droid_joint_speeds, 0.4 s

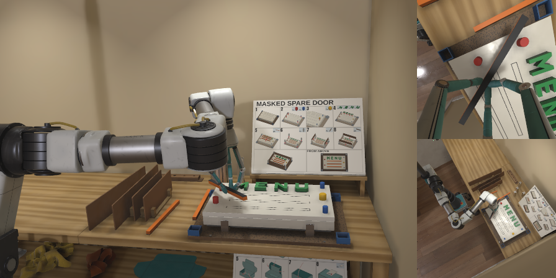R joints 80 90 -69 110 90 -100 73, 424 -578 123, -4 -5 -100, 60 -80 1, 7, tips 0 -15 198, 4 6 196, -4 6 196. Torso joints 320. Base. Camera -784 -809 609, 94 23 -25, 22 -97 -6

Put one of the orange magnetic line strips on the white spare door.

[-0.06, -0.11, 0.05, -0.73, -0.02, -0.04, -1.87, 0.89, 0.000, 0.000, 0.000, 0.000, 0.000, 0.000, 0.000, 0.000, 0.000, 0.000, 0.000, 0.000, 0.000]
